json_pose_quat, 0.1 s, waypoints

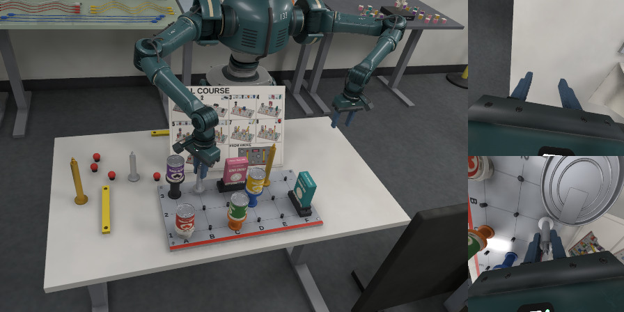R 532 -331 101, 0 0 -100, -87 -49 0, 19. L 402 254 140, -1 0 -100, 1 -100 0, 52. Base. Camera 1367 -590 934, -70 31 -65, 30 95 12
{"right": {"position": [0.532, -0.331, 0.101], "rotation": [0.000, 0.864, -0.504, -0.002], "gripper": 0.019}, "left": {"position": [0.402, 0.254, 0.140], "rotation": [0.001, -1.000, -0.006, 0.003], "gripper": 0.052}, "base": [0.000, 0.000, 0.000]}

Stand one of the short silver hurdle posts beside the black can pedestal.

{"right": {"position": [0.532, -0.331, 0.098], "gripper": 0.000}, "left": {"position": [0.402, 0.254, 0.139], "rotation": [0.003, -1.000, -0.007, -0.001]}, "base": [0.000, 0.001, 0.000]}
